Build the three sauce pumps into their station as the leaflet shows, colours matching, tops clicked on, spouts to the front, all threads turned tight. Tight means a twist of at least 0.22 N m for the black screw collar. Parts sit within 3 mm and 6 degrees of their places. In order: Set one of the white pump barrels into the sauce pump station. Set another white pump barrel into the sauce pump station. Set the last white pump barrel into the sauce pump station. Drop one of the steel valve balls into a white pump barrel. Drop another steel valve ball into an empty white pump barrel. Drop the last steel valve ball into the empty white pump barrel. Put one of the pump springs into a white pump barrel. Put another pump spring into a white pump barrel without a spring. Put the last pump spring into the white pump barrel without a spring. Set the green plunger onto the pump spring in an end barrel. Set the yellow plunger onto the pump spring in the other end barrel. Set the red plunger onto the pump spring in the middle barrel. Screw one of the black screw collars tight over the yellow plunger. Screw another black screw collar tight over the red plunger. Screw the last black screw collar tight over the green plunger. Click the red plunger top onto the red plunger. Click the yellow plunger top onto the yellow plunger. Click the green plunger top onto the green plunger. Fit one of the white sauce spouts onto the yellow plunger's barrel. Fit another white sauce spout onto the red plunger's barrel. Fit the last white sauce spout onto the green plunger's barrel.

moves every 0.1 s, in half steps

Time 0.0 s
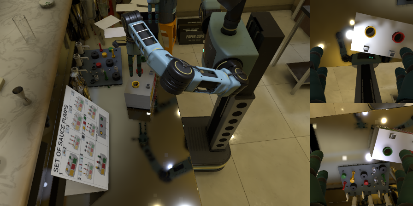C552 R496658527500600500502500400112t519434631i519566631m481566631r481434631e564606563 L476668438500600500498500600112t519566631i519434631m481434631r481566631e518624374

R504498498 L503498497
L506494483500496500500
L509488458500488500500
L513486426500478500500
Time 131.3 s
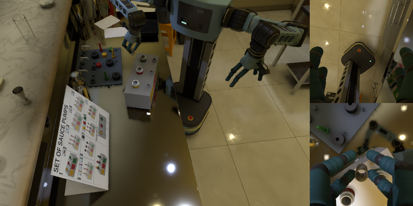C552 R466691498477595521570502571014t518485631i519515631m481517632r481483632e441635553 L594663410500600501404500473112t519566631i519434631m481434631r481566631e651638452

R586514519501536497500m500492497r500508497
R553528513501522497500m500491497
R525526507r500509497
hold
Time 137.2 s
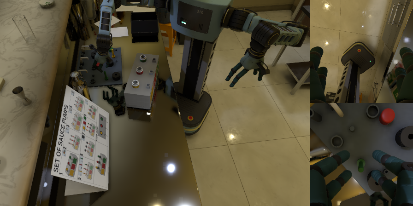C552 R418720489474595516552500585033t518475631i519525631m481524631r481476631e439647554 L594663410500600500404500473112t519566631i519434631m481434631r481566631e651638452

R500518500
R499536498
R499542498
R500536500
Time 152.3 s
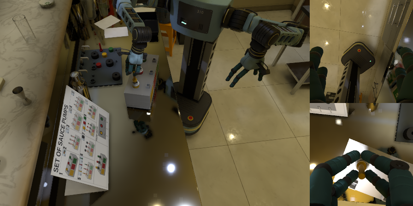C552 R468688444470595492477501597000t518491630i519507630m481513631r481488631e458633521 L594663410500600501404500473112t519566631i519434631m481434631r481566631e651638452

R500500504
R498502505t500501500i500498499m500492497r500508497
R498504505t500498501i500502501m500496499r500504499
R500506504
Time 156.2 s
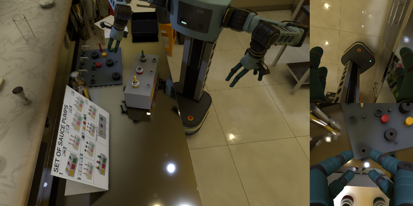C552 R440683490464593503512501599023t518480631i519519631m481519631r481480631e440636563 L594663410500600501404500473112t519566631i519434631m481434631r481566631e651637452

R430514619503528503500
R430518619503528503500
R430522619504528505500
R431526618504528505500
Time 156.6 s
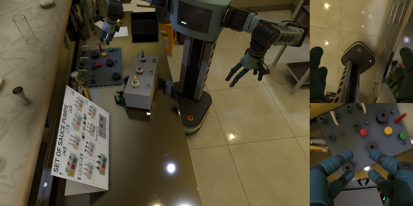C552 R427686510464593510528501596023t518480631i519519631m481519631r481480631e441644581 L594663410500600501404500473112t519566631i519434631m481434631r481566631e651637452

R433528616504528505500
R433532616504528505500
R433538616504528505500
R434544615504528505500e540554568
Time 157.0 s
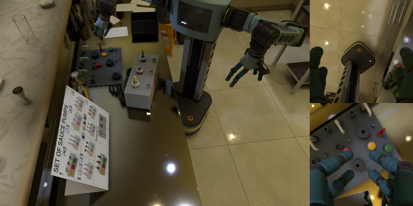C552 R415691530464592517543500590023t518480631i519519631m481519631r481480631e446653596 L594663410500600501404500473112t519566631i519434631m481434631r481566631e651637452

R435550612504526505500e539550560
R437560605502524506500
R441572599504522505500
R449586587504520505500
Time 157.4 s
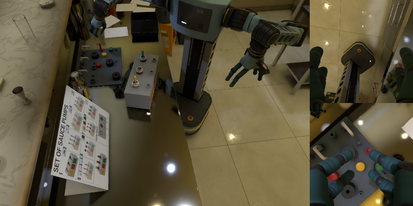C552 R404701549465591523556500583023t518480631i519519631m481519631r481480631e453661606 L594663410500600501404500473112t519566631i519434631m481434631r481566631e651637452

R460594572503516503500
R476590547502510504500e514512514
R489574526501506502500
R497546510
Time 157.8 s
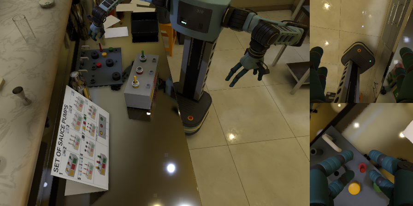C552 R398717558466590527563500578023t518480631i519519631m481519631r481480631e456663609 L594663410500600500404500473112t519566631i519434631m481434631r481566631e651637452

hold
hold
hold
hold
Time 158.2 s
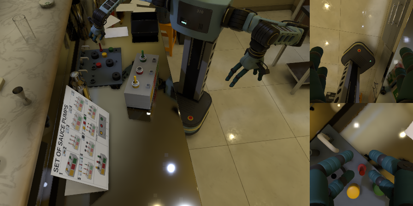C552 R398720559466590527563500578023t518480631i519519631m481519631r481480631e456663609 L594663410500600500404500473112t519566631i519434631m481434631r481566631e651637452

R504518500
R506536500
R507542501
R504536500
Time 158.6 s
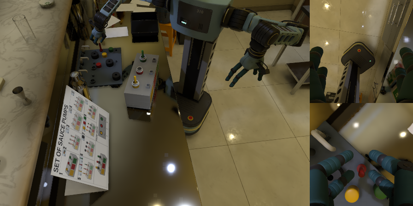C552 R399725558466590528563500578023t518480631i519519631m481519631r481480631e455662609 L594663410500600500404500473112t519566631i519434631m481434631r481566631e651637452

R503522501e494488496
R503510501e497492499
Re497492499
hold
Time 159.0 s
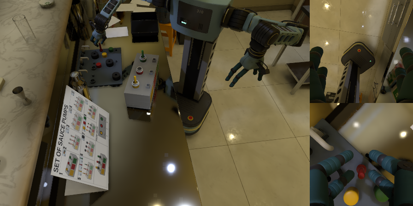C552 R399727558466590527563500578023t518480631i519519631m481519631r481480631e455661608 L594663410500600500404500473112t519566631i519434631m481434631r481566631e651637452

hold
hold
Rt500505500i500495500m500496500r500504500
hold
Rt500505500i500494500m500496500r500504500
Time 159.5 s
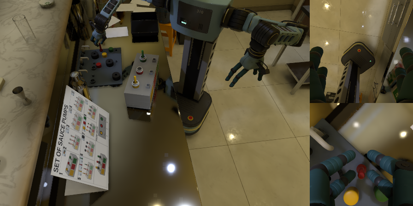C552 R399727558466590527563500578015t518485631i519516631m481517631r481483631e455661608 L594663410500600500404500473112t519566631i519434631m481434631r481566631e651638452

Rt500505500i500494500m500496500r500504500
Rt500505500i500495500m500496500r500504500
Rm500496500r500504500
Rt500501500i500499500m500498500r500502500
Rt500502499i500495498m500496499r500504499
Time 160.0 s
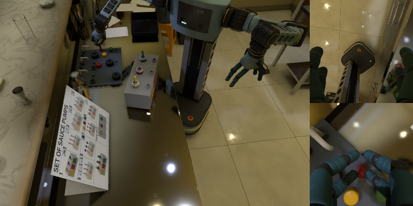C552 R399727558466590527563500578005t518490631i519511631m481513631r481487631e455661608 L594663410500600500404500473112t519566631i519434631m481434631r481566631e651638452

R501494502t500505497i500490495m500491496r500509496
R503474501i500491496
R504446498t500505498i500493497m500491496r500509496
R514418486500492500500t500501500i500499500m500495498r500505498
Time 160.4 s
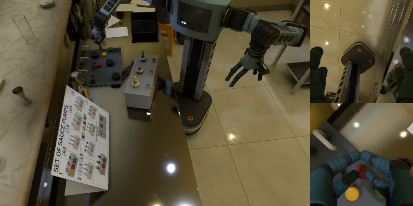C552 R399722558466590527562500578000t518493629i519505629m481512630r481488630e455661609 L594663410500600500404500473112t519566631i519434631m481434631r481566631e651638452

R526400472500484500500t500500501m500496499r500504499e503504503
R541398453501472502500e499504498
R554406437501464502500i500499500r500504499e491500489
R566420424500456500500t500502499i500497499m500494498r500506498e484492481
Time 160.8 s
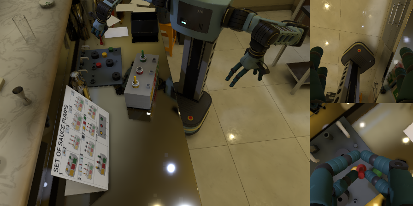C552 R406705549461590521548501588000t518492630i519506630m481512631r481488631e456661609 L594663410500600500404500473112t519566631i519434631m481434631r481566631e651637452

R573430414502452499500t500504498i500494497m500491496r500509496e475488471
R578442410501450497500t500498501i500504502m500498501r500503501e471482464
R579448408502448499500m500497500
R580456405499446498500r500504500
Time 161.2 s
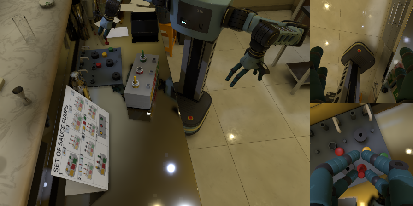C552 R419694533456590509519500598002t518491631i519508631m481513632r481487632e451659604 L594663410500600500404500473112t519566631i519434631m481434631r481566631e651637452

R582460404499446498500
R584466403499446498500i500501500m500495499
R586468403499446498500r500505498
R586472403499444498500m500494499r500506498
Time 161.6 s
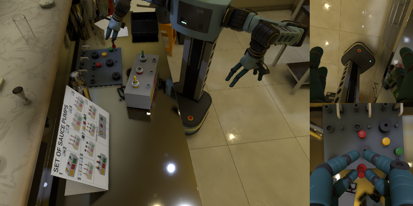C552 R434688515456590495487499599003t518490631i519510631m481512632r481488632e445652594 L594663410500600500404500473112t519566631i519434631m481434631r481566631e651637452

R586474403499444498500
R588478402499444498500m500494498
R588480402499444498500m500493498r500507498
R588484402499444498500m500493497r500507497e490448411
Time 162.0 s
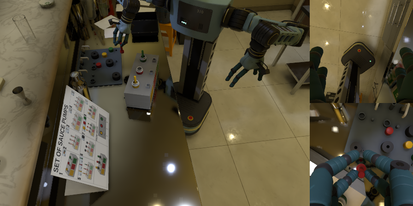C552 R449684498460590481455499589004t518490631i519510631m481512632r481488632e440644580 L594663410500600500404500473112t519566631i519434631m481434631r481566631e651637452

R588486402499444498500
R588488404497444499500m500492497r500508497
R588492404497444499500m500492497r500508497
R587496406497446497500m500492496r500509496
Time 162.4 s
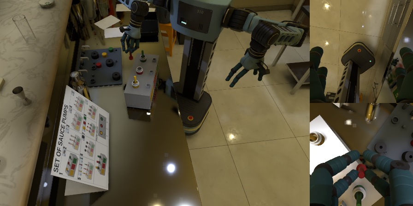C552 R464683480468590470429498570004t518490631i519510631m481512632r481488632e440636564 L594663410500600500404500473112t519566631i519434631m481434631r481566631e651638452

R582502411498448496500
R562516434499460498500m500491496
R540528460497474499500m500491496r500509496
R519526484
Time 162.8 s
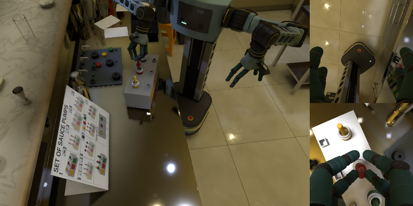C552 R474686469476590464415499553004t518490631i519510631m481512632r481488631e442634551 L594663410500600501404500473112t519566631i519434631m481434631r481566631e651638452

Rm500490496r500510496
hold
hold
Rm500489496r500511496
hold
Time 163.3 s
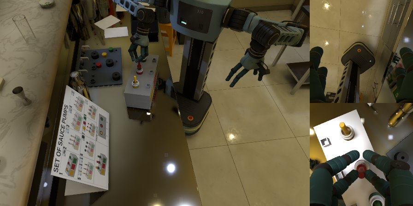C552 R475687468477590463415500552004t518490631i519510631m481512632r481488631e442635551 L594663410500600501404500473112t519566631i519434631m481434631r481566631e651638452

R499502503m500489495
R500502504m500488495r500512495
R500506504
R500508504m500488495
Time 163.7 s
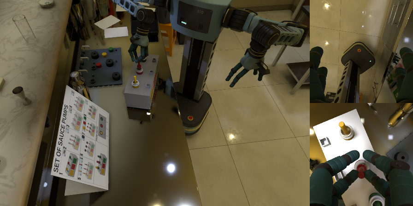C552 R475688469477590463415500552004t518490631i519510631m481512631r481488632e442635551 L594663410500600501404500473112t519566631i519434631m481434631r481566631e651638452

R499514503
R501520502m500487495r500513495
R501528502e500502496
R501534502m500487494r500513494
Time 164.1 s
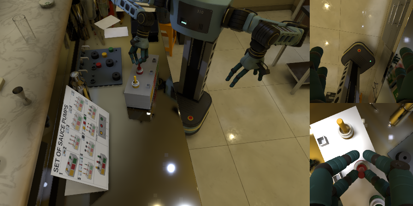C552 R475692468477590463415500552004t518490631i519510631m481512632r481488632e442636550 L594663410500600501404500473112t519566631i519434631m481434631r481566631e651638452

R500530504
R500520504m500486494r500514494
R499510503
hold
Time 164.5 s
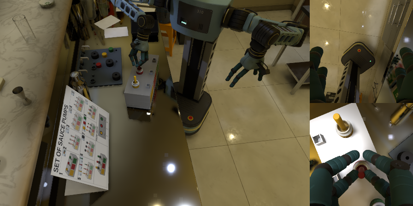C552 R474695469477590463415500552004t518490631i519510631m481511631r481489631e441637550 L594663410500600500404500473112t519566631i519434631m481434631r481566631e651638452

hold
Rm500485494r500515494
hold
Rt500494500i500506500m500491495r500509495
Rt500490500i500510500m500496495r500504495
Ri500509500m500497495r500503495
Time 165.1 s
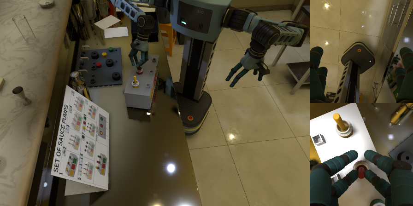C552 R474695468477590463415500552012t518485631i519514631m481512631r481488631e441637550 L594663410500600501404500473112t519566631i519434631m481434631r481566631e651638452

Rt500495500m500498496r500501496
Rm500499497r500500497
Rm500501499r500499499
Rm500502500r500499500
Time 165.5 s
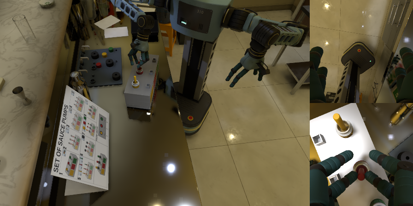C552 R474695468477590463415500552023t518480631i519519631m481513628r481486628e441637550 L594663410500600501404500473112t519566631i519434631m481434631r481566631e651638452

Rm500503501r500498501
Rm500504502r500496502
Rm500505503r500495503
hold
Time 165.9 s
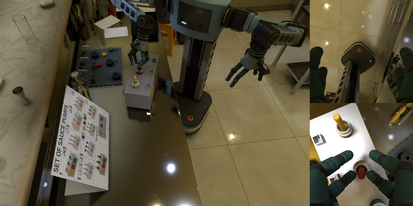C552 R474695468477590463415500552023t518480631i519520631m481517630r481483630e441637550 L594663410500600501404500473112t519566631i519434631m481434631r481566631e651638452

Rm500503502r500497502
R502496504t500494500i500506500m500508501r500492501
R502476504t500488500i500513500m500513500r500487500
R496454506502498499500i500512500m500512500r500488500
R476434514507486497500t500493500
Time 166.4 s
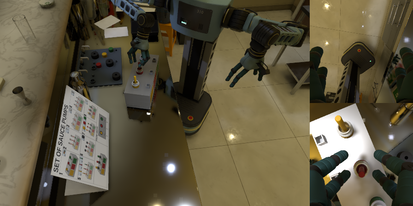C552 R474692469477590463415500552042t518471631i519529631m481528631r481472631e442636551 L594663410500600501404500473112t519566631i519434631m481434631r481566631e651638452

R452432526514472492500
R430454539521460489500
R414484548526450489500
R406518551529446491500
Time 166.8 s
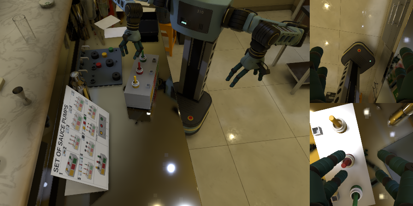C552 R464684474489595470405500533047t518468631i519532631m481531631r481468631e440637561 L594663410500600501404500473112t519566631i519434631m481434631r481566631e651638452

R406542551530446494500
R413562546531448496500
R420576543530452499500
R430590539526456500500e497518499
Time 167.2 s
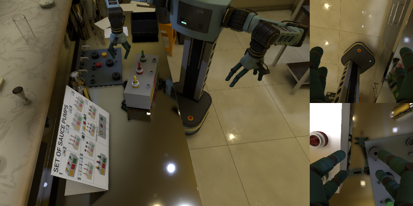C552 R449693483500599486400500501047t518468631i519532631m481532631r481468631e439643567 L594663410500600500404500473112t519566631i519434631m481434631r481566631e651638452

R439600536520462503500
R451608528516470502500
R464614523512478504500
R474614517508484503500
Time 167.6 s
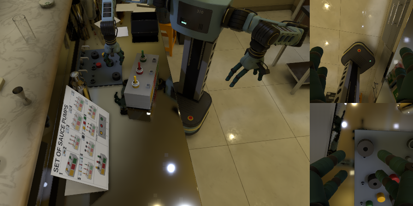C552 R439712488501600497402501481047t518468631i519532631m481532631r481468631e438647566 L594663410500600500404500473112t519566631i519434631m481434631r481566631e651638452

R485610510505490502500
R492592507503494503500
R500570504
R501540502
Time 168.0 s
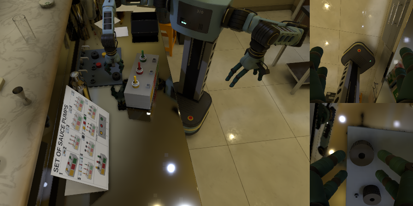C552 R437729489500600501403500476047t518468631i519532631m481532631r481468631e438652563 L594663410500600500404500473112t519566631i519434631m481434631r481566631e651638452

R503516501498500501500
hold
hold
hold
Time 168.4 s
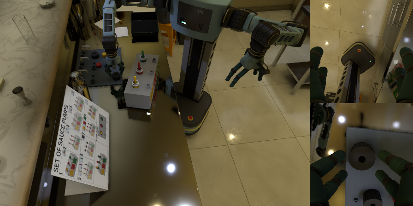C552 R437731489500600500403500476047t518468631i519532631m481532631r481468631e438652562 L594663410500600500404500473112t519566631i519434631m481434631r481566631e651638452

hold
R499518503
R500536504
R500544504
R499536503e500504489
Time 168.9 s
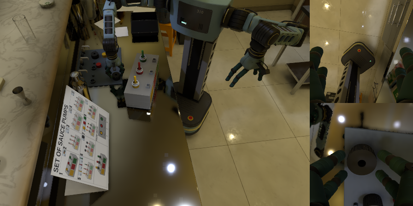C552 R437736490500600500403500476047t518468631i519532631m481532631r481468631e438654561 L594663410500600500404500473112t519566631i519434631m481434631r481566631e651638452

R501522502
hold
hold
hold
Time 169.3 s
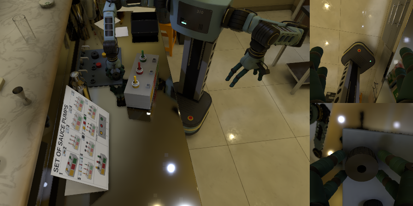C552 R437739490500600500403500476047t518468631i519532631m481532631r481468631e438654560 L594663410500600500404500473112t519566631i519434631m481434631r481566631e651638452

Rt500505500i500495500m500495500r500505500
hold
Rt500505500i500495500m500495500r500505500
Rt500505500i500495500m500495500r500505500
